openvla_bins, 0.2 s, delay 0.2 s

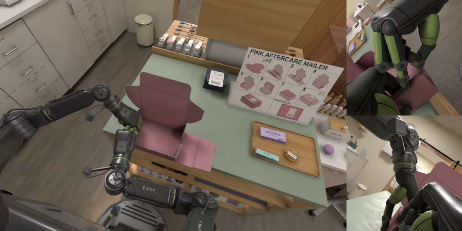R -196 73 710, -1 -20 98, 7 -98 -20, 0, tips 21 44 81, 17 50 125, 6 44 74, -10 40 66, -22 39 60. L -193 67 769, -5 55 84, -90 -38 20, 5, tips 14 -38 123, 21 -59 125, 4 -58 125, -12 -57 121, -27 -57 109. Base. Camera 1580, 5 -55 -83

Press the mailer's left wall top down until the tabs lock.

128 128 128 128 128 128 0 128 128 128 128 128 128 128 128 128 128 128 128 128 128 128 128 128 128 128 128 128 0 128 128 128 128 128 128 128 128 128 128 128 128 128 128 128 128 128 128
